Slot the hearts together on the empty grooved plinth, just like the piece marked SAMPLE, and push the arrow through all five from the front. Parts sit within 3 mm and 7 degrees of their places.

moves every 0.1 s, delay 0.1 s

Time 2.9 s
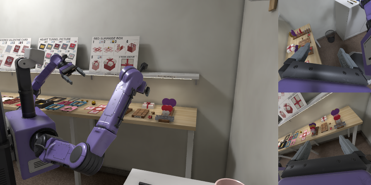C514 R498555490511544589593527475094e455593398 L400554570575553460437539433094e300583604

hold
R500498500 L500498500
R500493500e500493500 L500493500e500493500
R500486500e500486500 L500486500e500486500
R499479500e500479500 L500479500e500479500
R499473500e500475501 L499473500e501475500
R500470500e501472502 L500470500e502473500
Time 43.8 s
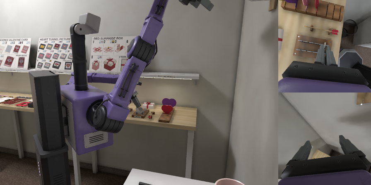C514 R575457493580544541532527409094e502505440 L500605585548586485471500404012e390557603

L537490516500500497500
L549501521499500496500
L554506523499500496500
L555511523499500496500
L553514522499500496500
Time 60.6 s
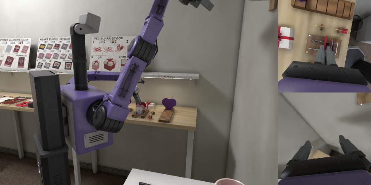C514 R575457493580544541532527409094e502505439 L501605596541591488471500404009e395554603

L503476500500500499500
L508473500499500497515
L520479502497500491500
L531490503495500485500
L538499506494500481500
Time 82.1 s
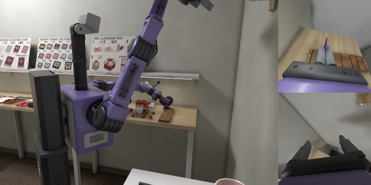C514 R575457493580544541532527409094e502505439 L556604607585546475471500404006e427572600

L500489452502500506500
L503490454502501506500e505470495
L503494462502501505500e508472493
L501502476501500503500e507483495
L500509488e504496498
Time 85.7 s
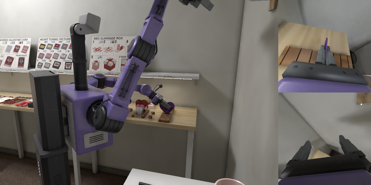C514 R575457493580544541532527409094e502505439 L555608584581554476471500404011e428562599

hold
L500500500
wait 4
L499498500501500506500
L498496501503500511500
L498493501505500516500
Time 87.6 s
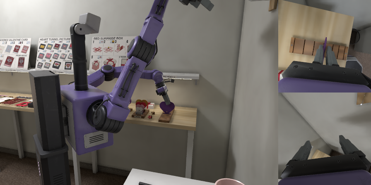C514 R576457493580544541532527409094e502505440 L552601584540591487471499404015e446545583

hold
L500501500500500500485
hold
hold
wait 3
L499493500
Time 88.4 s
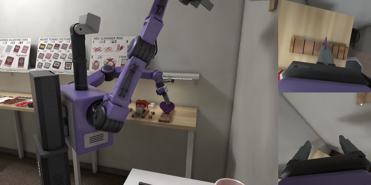C514 R575457493580544541532527409094e502505439 L552602584540591487471499404001e447546583

L497485501
L491478505
L481476510
L467479520
L455485528
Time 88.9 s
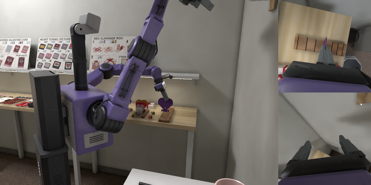C514 R576458493580544541532527409094e502505439 L548594587540591487471500404001e443542584

L446490532500500500500
L442492531
L441493527e443493518
L443495522
L450497517500500501500
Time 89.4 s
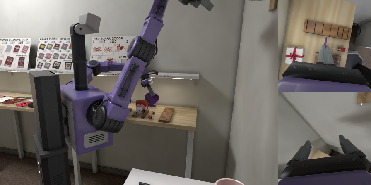C514 R575457493580544541532527409094e502505439 L526590599541591488471500404001e420538595

L458501513
L473506509
L485511505
L495510502
L498508500
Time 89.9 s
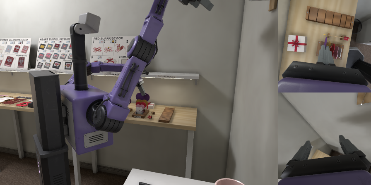C514 R575457493580544541532527409094e502505439 L509591605540591488471500404001e404539598

L500504500
L500503500
L500502500
hold
hold
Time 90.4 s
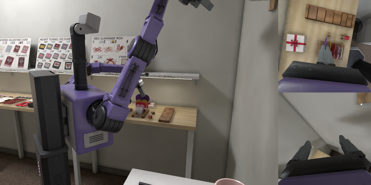C514 R575457493580544541532527409094e502505439 L509593605540591488471500404001e404540598

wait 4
L500501500
L500502500
L500504500
L500505500
L500506500
L500507500
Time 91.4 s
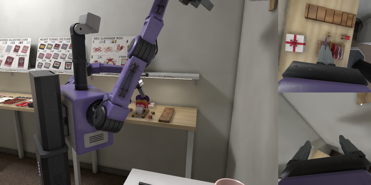C514 R575457493580544541532527409094e502505439 L509594605540591488471500404001e404541599

L500507500
L500506500
L500506500
L500506500
L500505500
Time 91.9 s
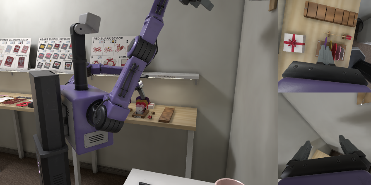C514 R575457493580544541532527409094e502505439 L509597605540591488471500404001e404542599

hold
hold
L500501500500500500510
L500501500500500500508
L500500500
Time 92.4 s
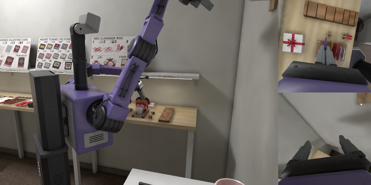C514 R575457493580544541532527409094e502505439 L509599605540591488471500404012e404542599

hold
hold
hold
hold
L500492500
L500483499500499500500
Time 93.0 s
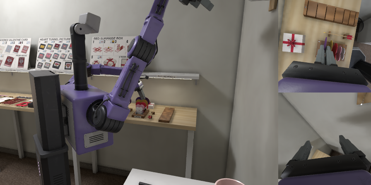C514 R575457493580544541532527409094e502505439 L509599605540591488471500404009e404542599

L502476495500495499500
L504477490501490499527
L506483485501484499500
L507489481501480499500
L507494479500479499500
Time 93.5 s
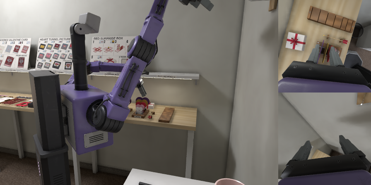C514 R575457493580544541532527409094e502505439 L510590602542590495485501401036e403538598

L507496479500478499500
L507498480501478499500
L507500480501478498500
L506503480501478498500
L505505480500478498500
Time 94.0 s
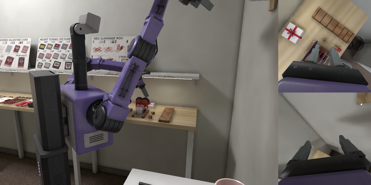C514 R575457493580544541532527409094e502505439 L513589592543590511520502402036e406531594

L504508481500478499500
L503511482500478499500e519484484
L503514483501478499500
L502516483501478499500
L502517482501478499500
